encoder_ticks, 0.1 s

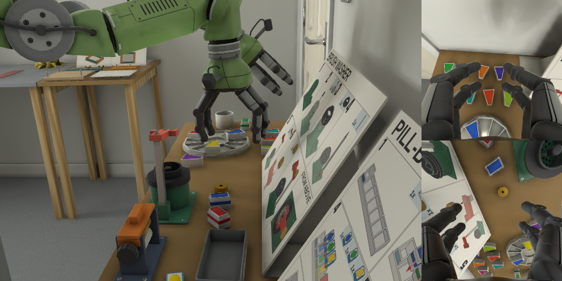R joints -30 19 39 44 40 -121 -92, 549 65 926, 6 0 -100, -96 29 -6, 93, tips 18 -55 147, 18 55 147, -18 55 147, -18 -55 147. L joints 15 -19 71 46 28 -63 92, 654 314 969, 71 3 -70, 5 -100 0, 34, tips 18 25 147, 18 -25 146, -18 -25 146, -18 25 146. Torso joints 789. Base. Camera 611 -721 1197, -13 93 -34, 99 12 -5
1704,2259,2487,2549,2498,670,1003,93,18,-55,147,18,55,147,-18,55,147,-18,-55,147,2220,1832,2857,2570,2364,1333,3093,34,18,25,147,18,-25,146,-18,-25,146,-18,25,146,789,0,0,2048

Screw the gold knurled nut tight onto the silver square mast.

1705,2272,2432,2562,2499,686,727,94,18,-55,147,18,55,147,-18,55,146,-18,-55,146,2220,1831,2857,2571,2365,1332,3093,34,18,25,147,18,-25,146,-18,-25,146,-18,25,146,789,0,0,2048
